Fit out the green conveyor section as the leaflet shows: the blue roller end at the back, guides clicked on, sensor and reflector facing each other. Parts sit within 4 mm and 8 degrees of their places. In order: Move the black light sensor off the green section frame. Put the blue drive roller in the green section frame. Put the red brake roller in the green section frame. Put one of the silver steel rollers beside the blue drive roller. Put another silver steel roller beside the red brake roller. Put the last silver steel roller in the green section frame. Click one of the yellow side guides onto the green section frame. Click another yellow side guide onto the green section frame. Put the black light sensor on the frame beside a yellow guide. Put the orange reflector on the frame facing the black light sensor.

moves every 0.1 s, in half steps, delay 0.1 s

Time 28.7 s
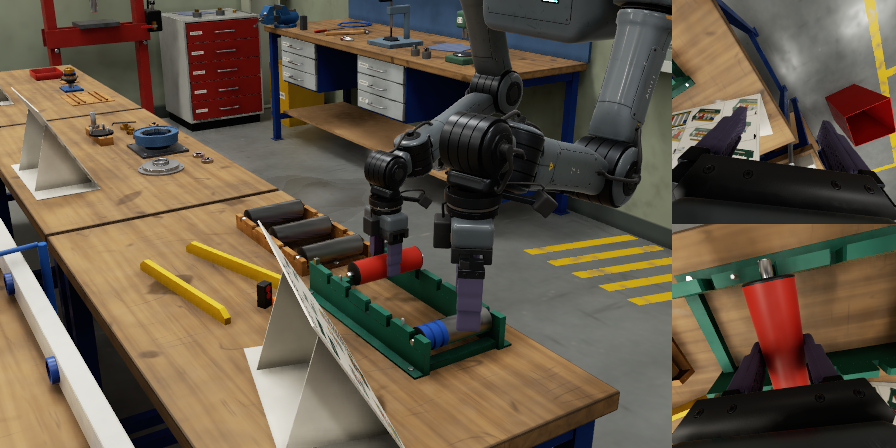C521 R523676633500600500552500414049e586592690 L541618479500600500487500401094e600592541

R499534499
R499530499
R500524500
R500512500
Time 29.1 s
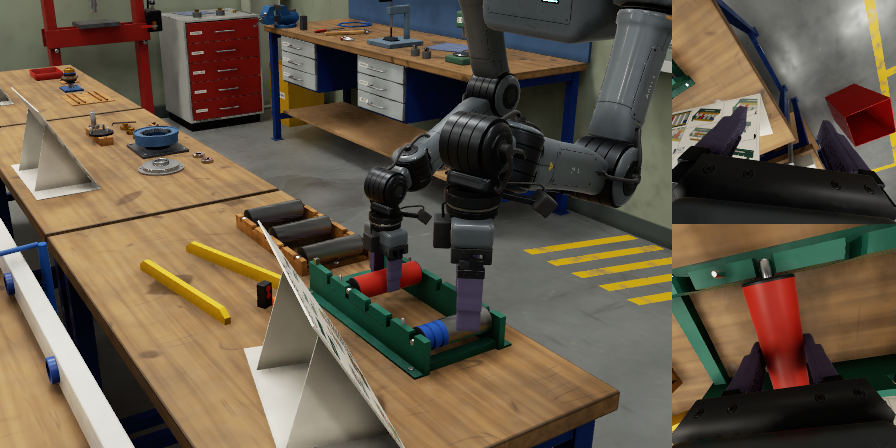C521 R523685632500600500552500415049e584593688 L541618479500600500487500401094e600592541

hold
hold
R500502500500500500513
hold
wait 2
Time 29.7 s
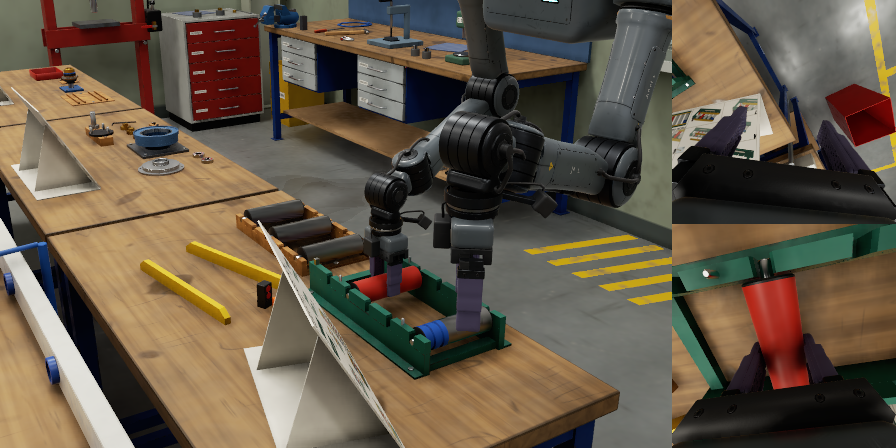C521 R523686632500600500552500415054e584593688 L541618479500600500487500401094e600592541

hold
hold
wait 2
R500476500
R497452506
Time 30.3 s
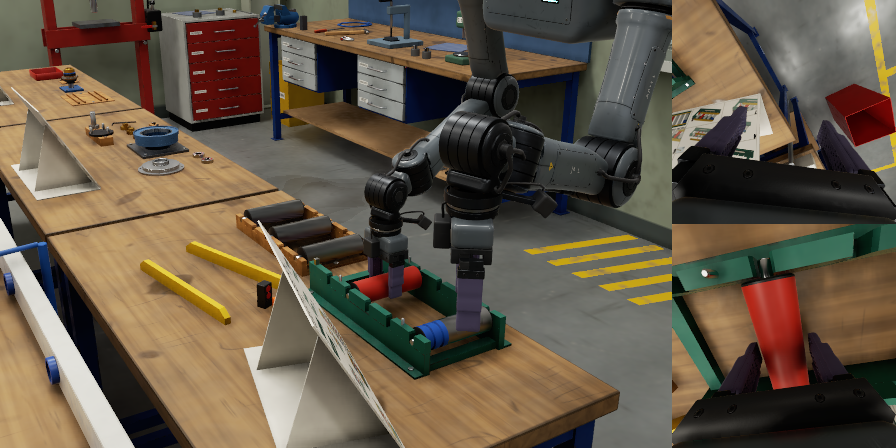C521 R523684632500600500552500415062e584593689 L541618479500600500487500401094e600592541

R484436532
R472432561
R457448585
R447472603
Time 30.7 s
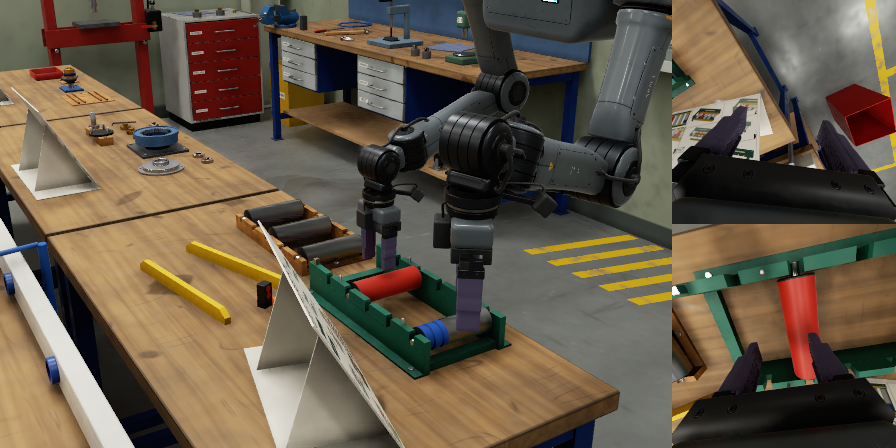C521 R517670644500600500552500415062e592591689 L541618479500600500487500401094e600592541

R444488612
R444496614
R446502613
R446506613
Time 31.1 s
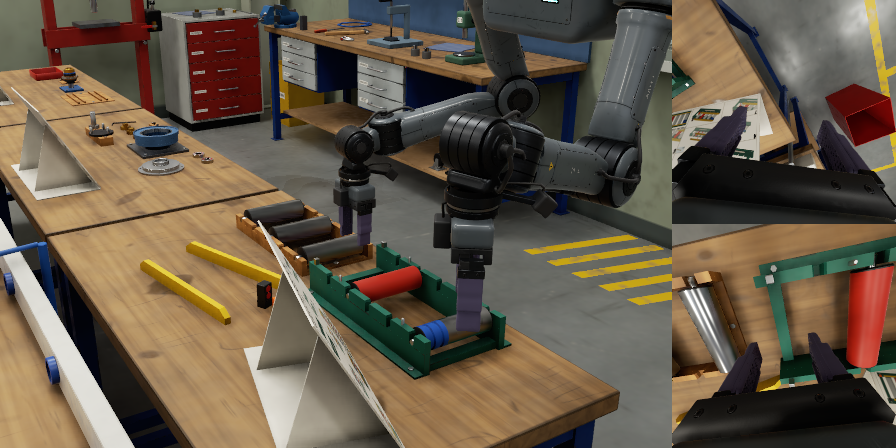C521 R503669672500600499552499415062e591593675 L541618479500600500487500401094e600592541

R446512610
R451518599
R464526570
R481528539
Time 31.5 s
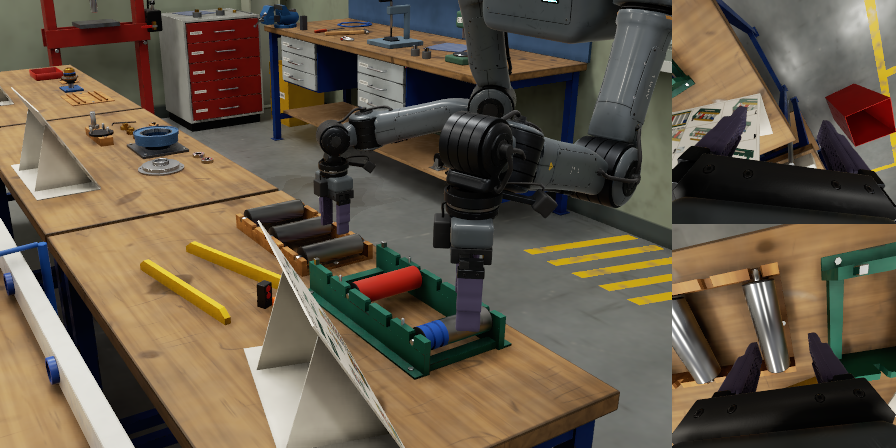C521 R494673689500600499552499415062e579596673 L541618479500600500487500401094e600592541

R492518517
hold
hold
hold
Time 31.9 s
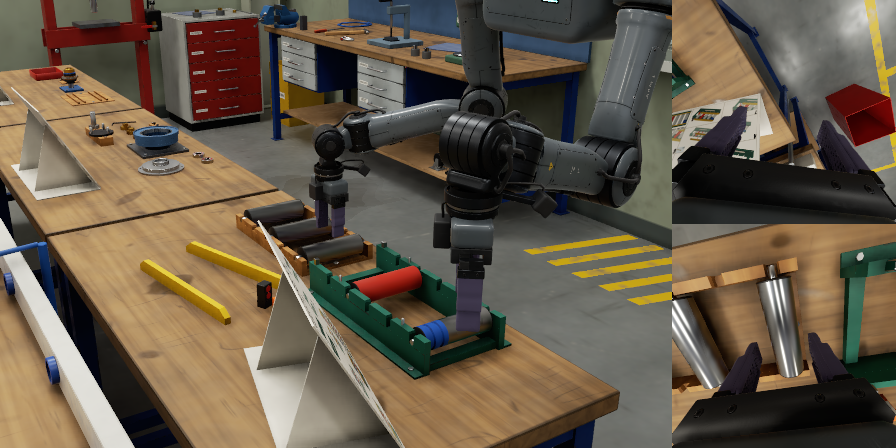C521 R493675691500600500552500415062e577596675 L541618479500600500487500401094e600592541

R501518501
R501536501
R501548501
R500554500
